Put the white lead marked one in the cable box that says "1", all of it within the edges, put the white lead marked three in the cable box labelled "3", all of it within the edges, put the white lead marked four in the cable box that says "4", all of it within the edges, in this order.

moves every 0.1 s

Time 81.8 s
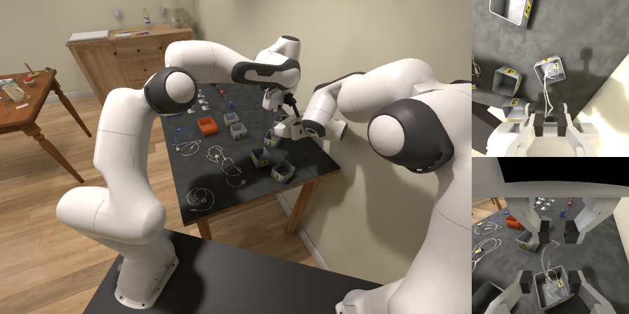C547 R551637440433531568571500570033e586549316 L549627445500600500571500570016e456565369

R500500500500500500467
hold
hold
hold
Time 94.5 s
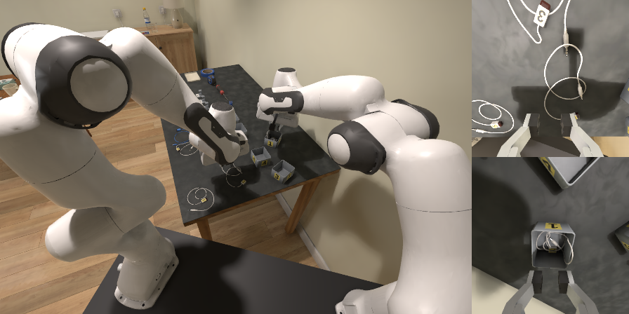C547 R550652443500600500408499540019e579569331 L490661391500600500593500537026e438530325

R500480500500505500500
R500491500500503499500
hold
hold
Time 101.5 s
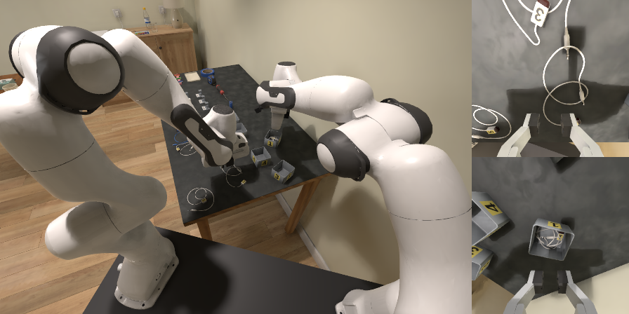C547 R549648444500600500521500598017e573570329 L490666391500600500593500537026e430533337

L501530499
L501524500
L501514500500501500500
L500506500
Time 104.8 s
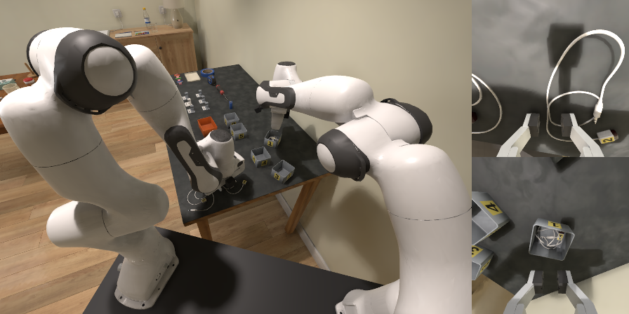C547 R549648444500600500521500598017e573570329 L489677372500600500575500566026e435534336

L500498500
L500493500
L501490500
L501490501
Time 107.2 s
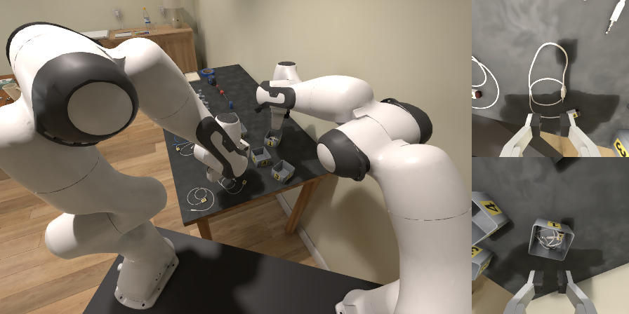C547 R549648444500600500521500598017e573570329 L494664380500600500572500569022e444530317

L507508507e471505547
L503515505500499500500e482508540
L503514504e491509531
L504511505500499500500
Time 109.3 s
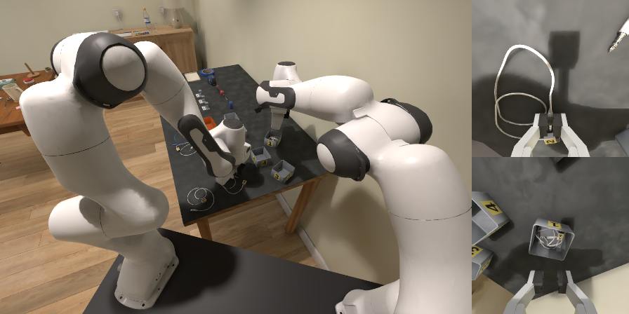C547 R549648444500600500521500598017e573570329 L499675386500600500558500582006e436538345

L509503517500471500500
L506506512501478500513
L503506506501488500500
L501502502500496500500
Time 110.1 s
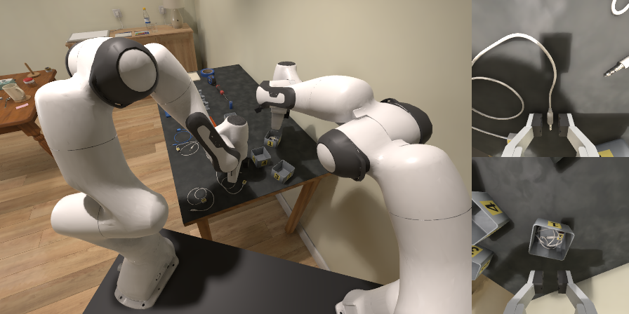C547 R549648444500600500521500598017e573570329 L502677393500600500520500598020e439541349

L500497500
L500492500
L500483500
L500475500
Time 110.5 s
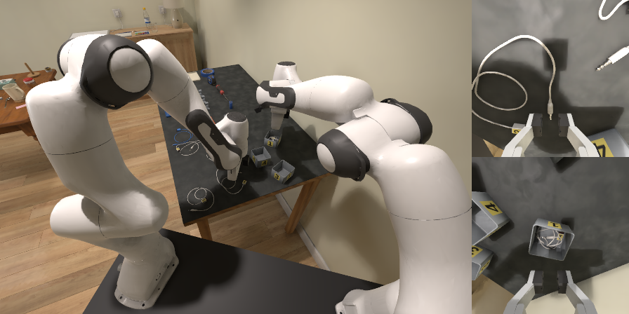C547 R549648444500600500521500598017e573570329 L502671393500600500520500598020e438538345

L500471500
L500471499
L500478500
L501486500
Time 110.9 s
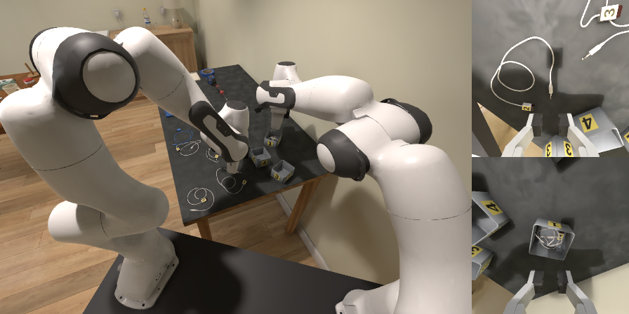C547 R549648444500600500521500598017e573570329 L502660393500600500520500598020e438533333

L500494500
L500497500
hold
hold
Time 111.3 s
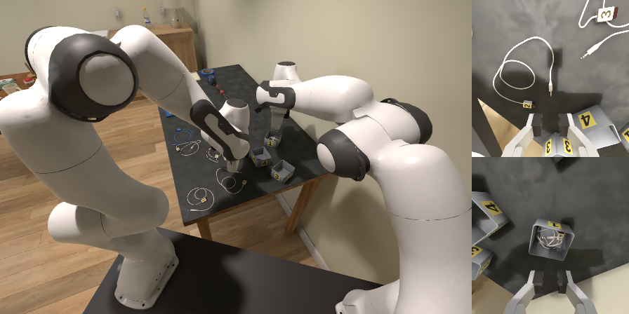C547 R549648444500600500521500598017e573570329 L502659392500600500520500598020e439532331

R503499495 L496499505500496500500
R507498488 L490498511500491500500
R514494478500501500500 L481496521500483500500
R519493467500502500500e503464474 L474494530500475500500
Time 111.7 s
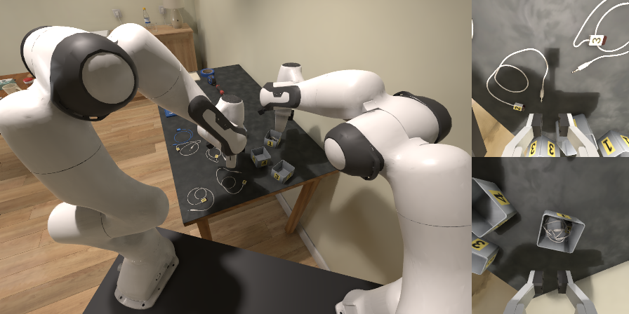C547 R554647437500600500522500598017e574563325 L496658399500600500501500600020e438532331

R526491458500502500500e507459467 L467493538500469500500
R529490452500502500500 L462493542500465500500
R532489450500503500500 L460496545500463500500
R531490449499503500500 L461500544501463500500
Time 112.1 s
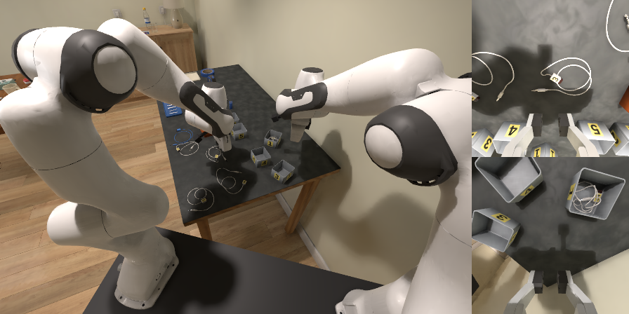C547 R567642416499600501526499597017e580545309 L479656418501600500448501586020e433533336

R531490449499502499500 L466508539500468501500
R531489449499502499500 L473513532500475501500
R531489449498502500500 L482513521501483500500
R531490449498503500500 L489509512501490500500
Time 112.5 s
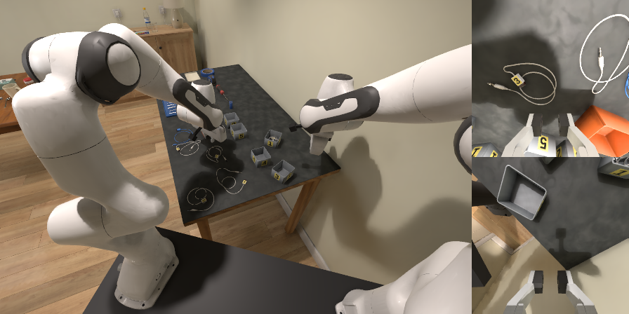C547 R580638393499600501529499596017e593533291 L468661430500600499422501562020e429538346

R532490450499503499500 L497504505
R532489450499502499500
R532489449499502500500 L500500499501500500500
R532489451499503500500
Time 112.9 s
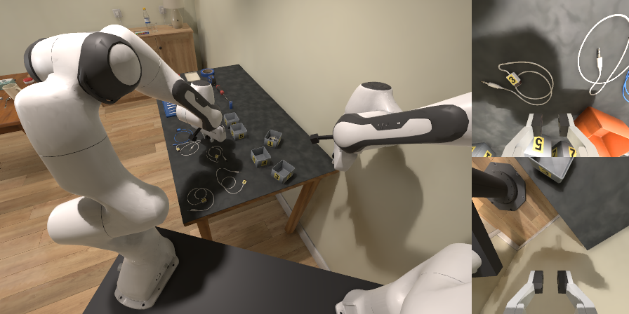C547 R592634374499600501532499595017e611528269 L468661431500600500421500561020e428538347

R528490456e533506450 L500500500
R523492463499502499500
R517494475
R511496485
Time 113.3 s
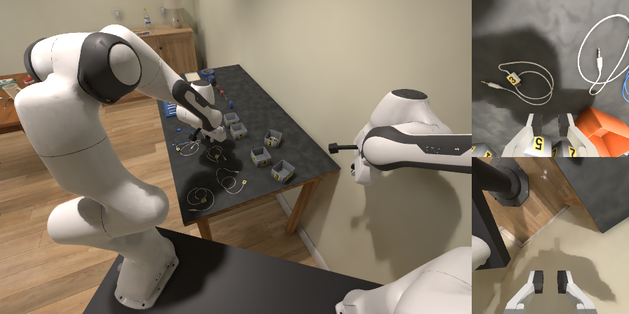C547 R603631357500600501535499594017e623531250 L468661431500600500421500561020e428538347

R506498494
R502499498499501500500
hold
hold
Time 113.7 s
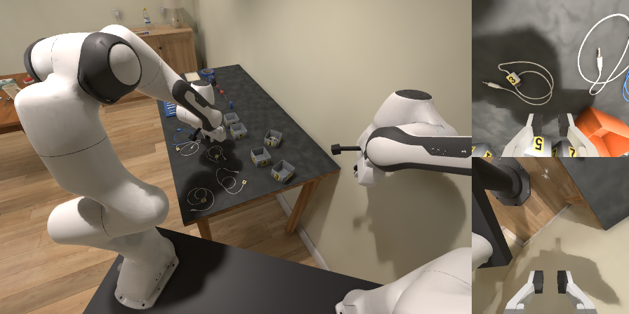C547 R604630356500600500535500594017e623532247 L468661431500600500421500561020e428538347

L500506500
L500513500
L500523501e495511518
L500529501
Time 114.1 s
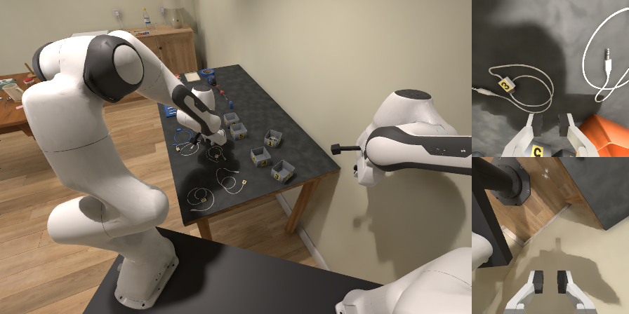C547 R604630356500600500535500594017e623532248 L468668431500600500421500561020e427541351

L499529501
R501500500 L500522500
L501512500
L500506500500500500500
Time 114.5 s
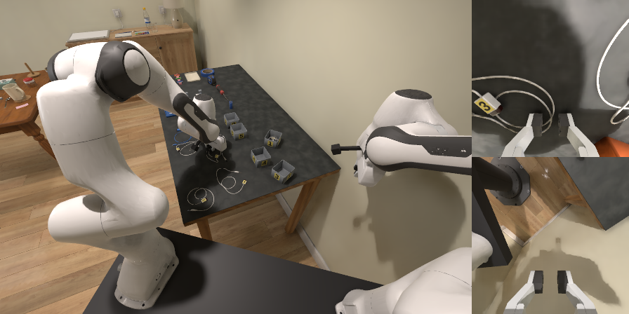C547 R604630356500600500535500594017e623532247 L468677431500600500421500561020e427546358

L500502501
L500502500
L500502500
hold
hold
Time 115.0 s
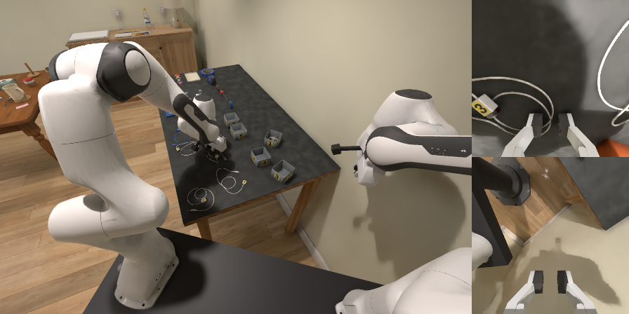C547 R604630356500600500535500594017e623532248 L468677431500600500421500561020e427546358

hold
L501500500500500500480
hold
L500500500
hold
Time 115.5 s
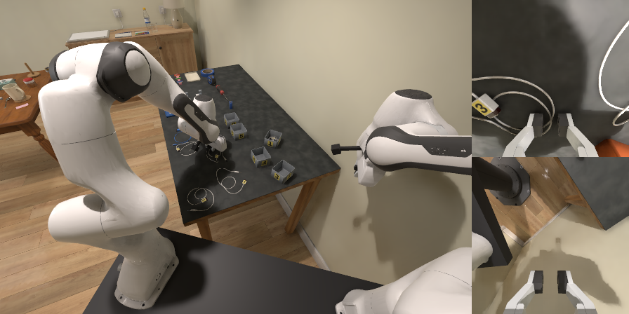C547 R604630356500600500535500594017e623532248 L468677431500600500421500561007e427546358

hold
hold
L500499500
L501495500
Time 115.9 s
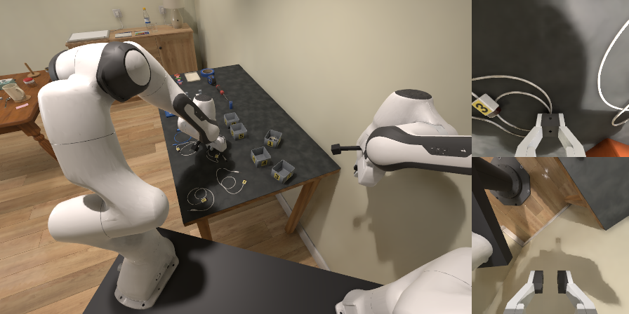C547 R604630356500600500535500594017e623532248 L468677431500600500421500561001e427546358

L501489499500498500500
L502478499500497500500
L503466499500496500500
L504454498500494500500
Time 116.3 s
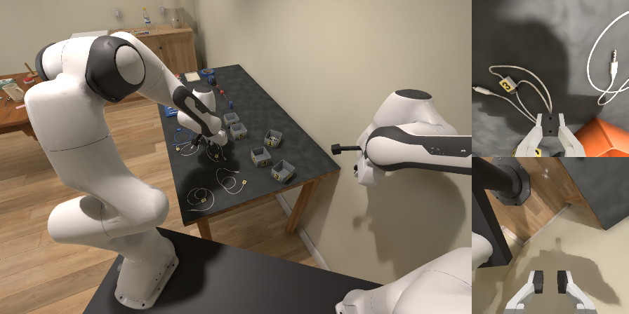C547 R604630356500600500535500594017e623532248 L469665431500600500418500557001e428541352

L505446497499492500500
L504441498499492500500
L504438499500492500500
L504438498500491501500
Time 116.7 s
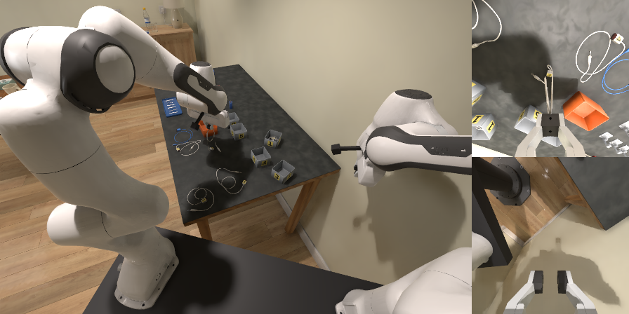C547 R604630356500600500535500594017e623532248 L470643430501600501412500547001e432533334

L507440497499489501500
L514448493499486500500
L521458490499483500500
L528474486499482500500
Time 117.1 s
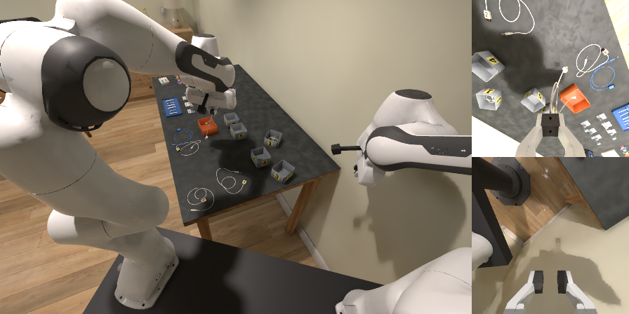C547 R604630356500600500535500594017e623532248 L478618427500600501403500524000e436529321

L533489484499481500500
L540497480499480500500
L546500477500481500500
L551501474500482500500
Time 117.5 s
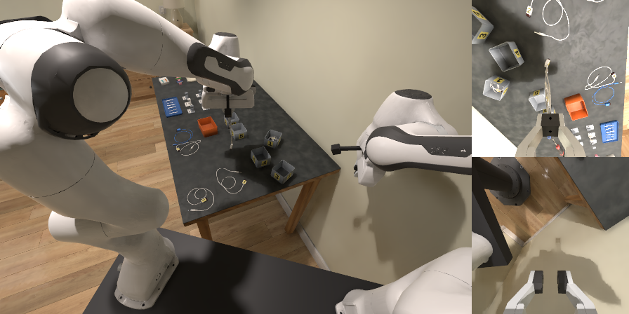C547 R604630356500600500535500594017e623532248 L493617419500600500400500497000e439529318

L554501473499482500500
L555501473499482500500
L555501472500482500500
L555501472500482500500
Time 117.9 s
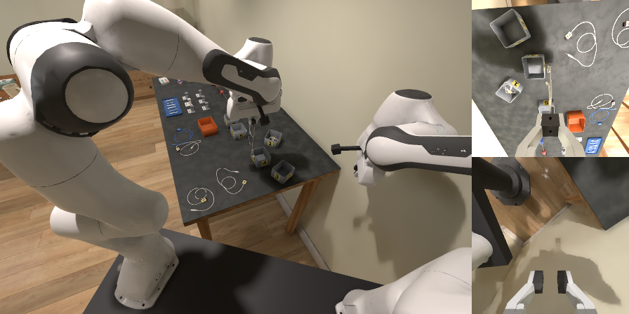C547 R604630356500600500535500594017e623532248 L521617405499600500406499465000e441530321

L554501473500483499500
L549501475500486499500e506507522
L545501477500489499500
L538500482500492499500
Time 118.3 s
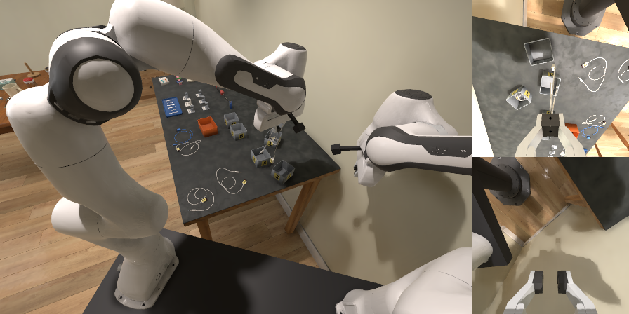C547 R604630356500600500535500594017e623532247 L542618394500600500416500446000e444533331

L533501484500496499500
L525500487
L518501491500500500500
L511500495
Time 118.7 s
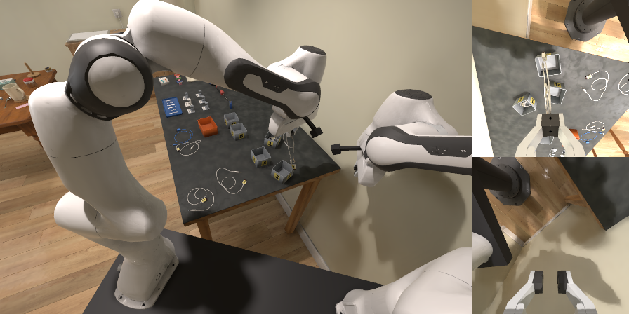C547 R604630356500600500535500594017e623532248 L551618390500600500417500444000e448536337

L507500497
hold
hold
hold
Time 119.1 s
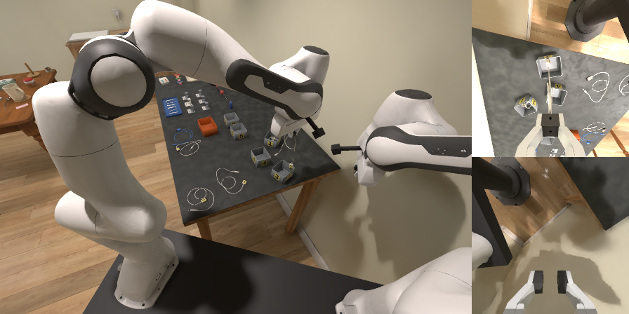C547 R604630356500600500535500594017e623532248 L553618389500600500417500444000e449537337

hold
hold
hold
hold
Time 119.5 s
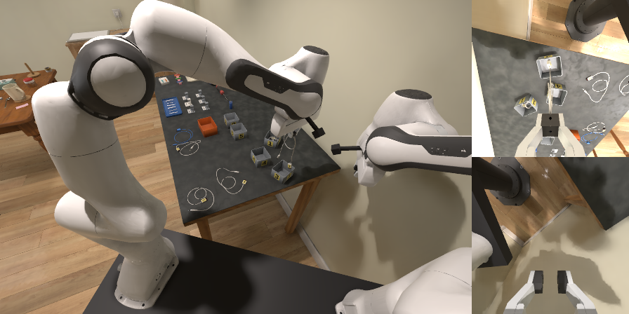C547 R604630356500600500535500594017e623532248 L553618389500600500417500444000e448537337

hold
hold
hold
hold
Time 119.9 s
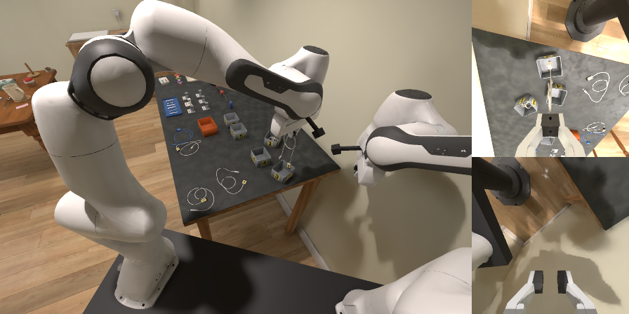C547 R604630356500600500535500594017e623532248 L553618389500600500417500444000e448537337

hold
hold
hold
hold
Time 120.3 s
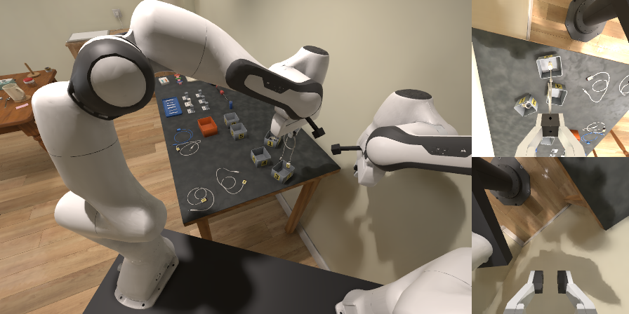C547 R604630356500600500535500594017e623532248 L553618389500600500417500444000e448537337

hold
hold
hold
hold
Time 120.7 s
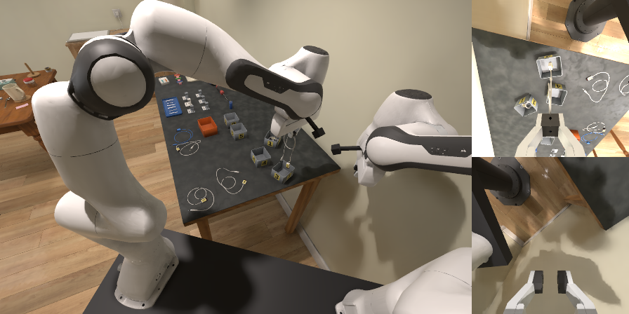C547 R604630356500600500535500594017e623532248 L553618389500600500417500444000e448537337

hold
hold
hold
hold
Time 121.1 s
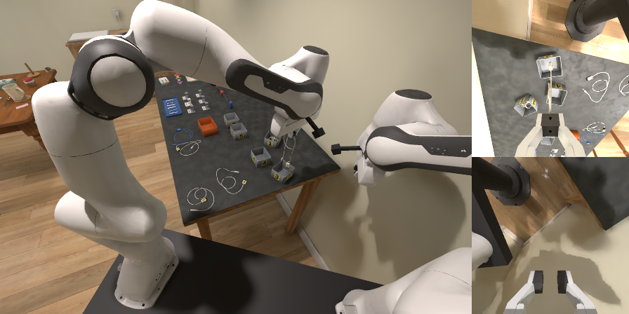C547 R604630356500600500535500594017e623532248 L553618389500600500417500444000e448537337

L500506500
L501513500
L501525500
L501533500500502500500
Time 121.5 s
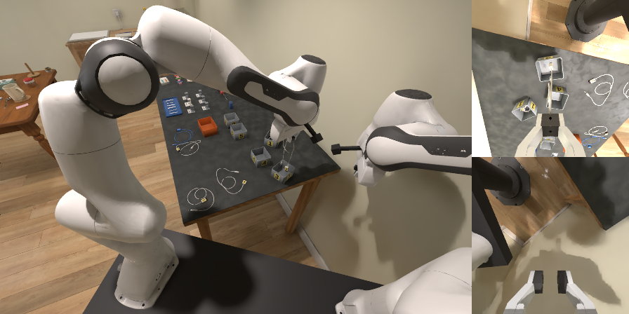C547 R604630356500600500535500594017e623532248 L553626389500600500417500445000e449538340

L501537500500512500500
L500535501500525500500e501512521
L500528500500538499500e498512521
L500521500500546499500e497511519
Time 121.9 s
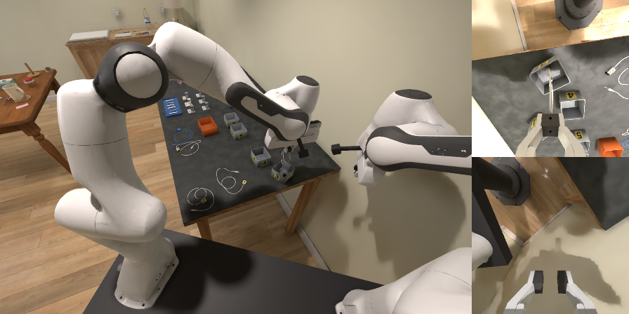C547 R604630356500600500535500594017e623532247 L553640389500600500401500487000e450543348

L500517499500550500500
L500517500500550500500
L499516501500550500500
L500515500500550500500e495514519
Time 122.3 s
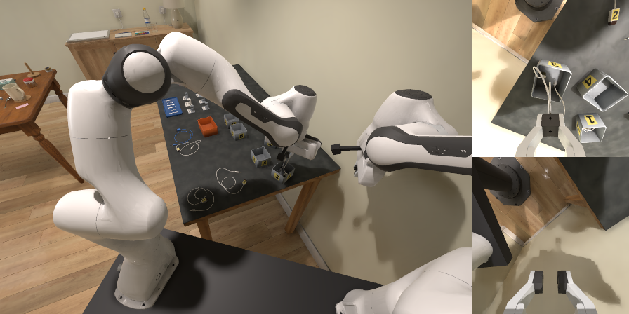C547 R604630356500600500535500594017e623532248 L553647389500600500421500561000e449548356

L500515500500550500500e494515520
L500515501500550500500e495515518
L500514500500550500500e495515517
L500514500500549499500e495516517
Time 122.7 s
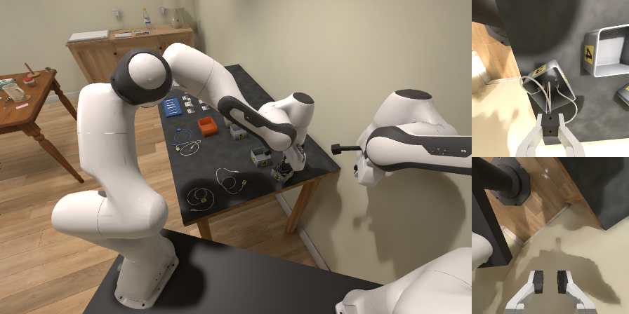C547 R604630356500600500535500594017e623532248 L553653389500600500488500599000e446555364

L500514500500549500500e495516516
L500513499500550500500
L500512500500550500500
L500512501500549500500
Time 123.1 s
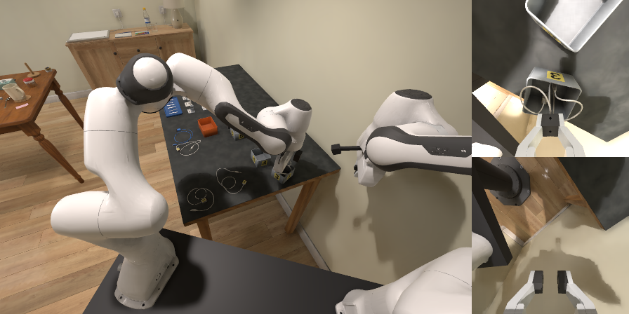C547 R604630356500600500535500594017e623532248 L553659389500600500561500579000e444562370

L501512500500549500500e496518514
L500512499500549500500e495519514
L499512500500549500500
L500511500500549500500
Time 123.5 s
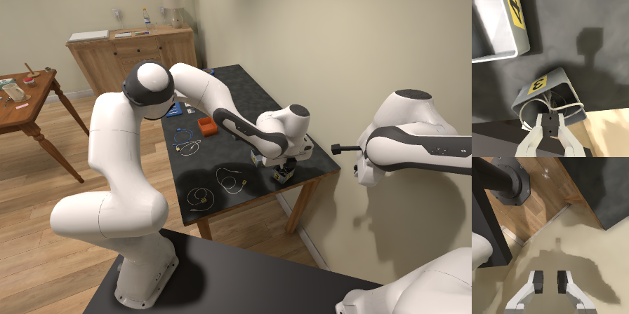C547 R604630356500600500535500594017e623532248 L553664389500600500599500514000e442569376

L499510499500551500500
L497509500500551500500e494515509
L496507499500550500500e492515509
L495506499500548500500e492512507
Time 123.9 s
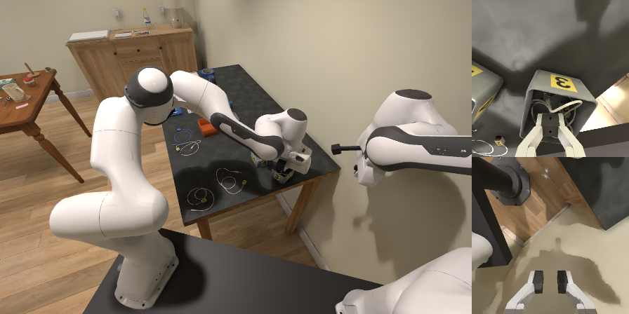C547 R604630356500600500535500594017e623532247 L552668389500600500579500439000e440576379

L496505498500544500500e494509505
L497506499500539501500e496509504
L502506502500531500500
L507507503500523500500
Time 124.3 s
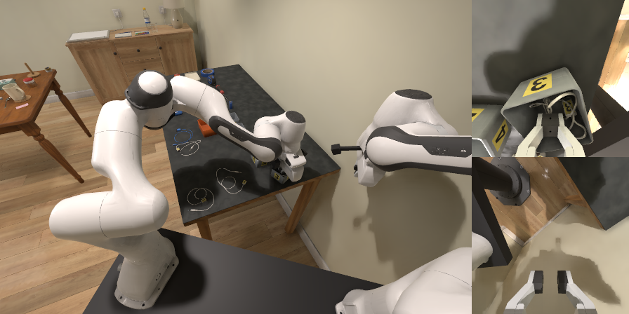C547 R604630356500600500535500594017e623532248 L552670389500600500539500408000e438580382

L508508503500514500500
L507508502500506500500
L503505502500502500500
R500500500 L501501501
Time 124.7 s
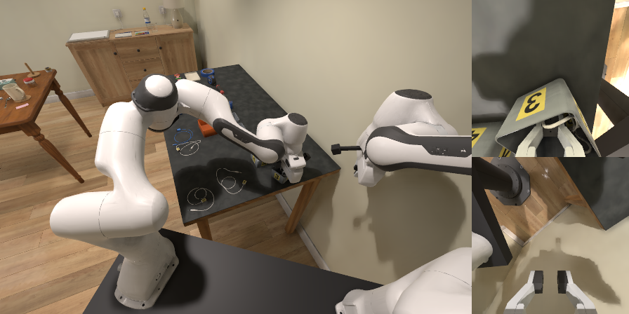C547 R604630356500600500535500594017e623532248 L554673390500600500525500403000e441583382

hold
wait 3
L500500500500500500513
hold
hold
